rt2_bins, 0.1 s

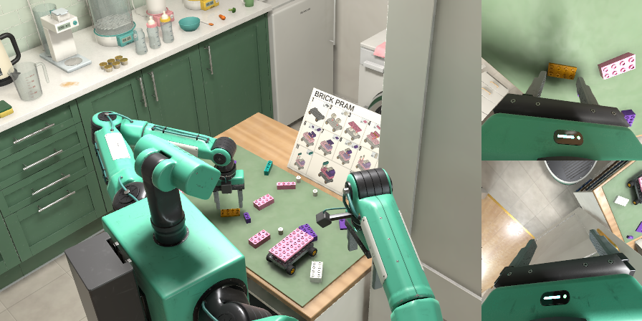R 364 -292 352, 0 0 -100, 30 96 0, 110. L 415 385 51, -1 -1 -100, 84 -55 0, 63. Base. Camera -309 -966 1314, 41 70 -58, 83 -55 -8

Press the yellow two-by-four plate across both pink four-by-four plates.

0 128 128 128 128 128 128 0 128 128 124 128 128 128 110 128 128 128
